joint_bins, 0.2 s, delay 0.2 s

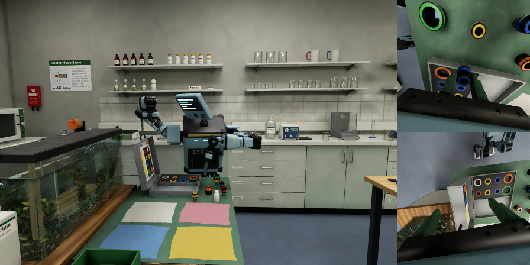R joints 48 129 15 110 -42 103 -155, 319 -399 385, 0 0 -100, 0 100 0, 110. L joints 122 22 -86 109 93 -79 -8, 434 -13 109, -2 -26 -96, 99 -11 1, 31. Torso joints 335. Base. Camera 2184 -128 579, -99 4 -12, 4 100 -1

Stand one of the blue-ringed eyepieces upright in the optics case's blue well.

128 128 128 128 128 128 128 255 130 110 126 124 125 130 142 53 128 128 128 128
